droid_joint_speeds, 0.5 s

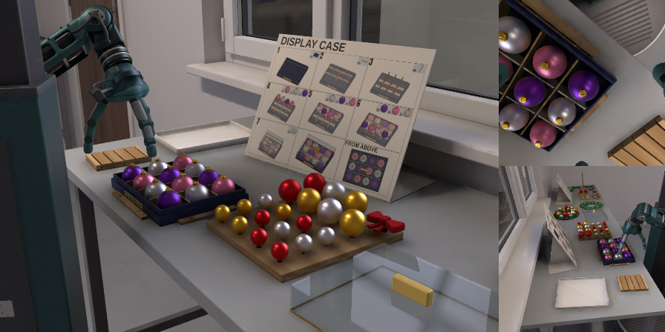R joints 64 -19 138 -42 -104 -117, 95 -203 101, -1 -3 -100, 80 61 -3, 148, tips 0 -84 152, 72 42 153, -73 42 153. Torso joints 713. Base. Camera -1078 -404 449, 94 -3 -33, -4 -100 -3

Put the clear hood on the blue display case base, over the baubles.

[0.00, 0.00, 0.00, 0.00, 0.00, 0.00, 0.00, 0.000, 0.000, 0.000, 0.000, 0.000, 0.000, 0.000, 0.000, 0.000, 0.000, 0.000, 0.000, 0.286]
